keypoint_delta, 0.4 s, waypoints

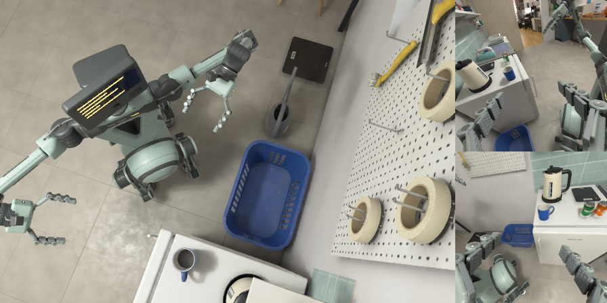R -482 1062 65, 82 57 -7, -30 32 -90, 116. L -92 1043 382, -50 43 -75, -83 -1 55, 107. Camera 2181, 0 97 26, 100 0 0

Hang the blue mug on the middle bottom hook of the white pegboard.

R500500500 L538524484531466470432484532
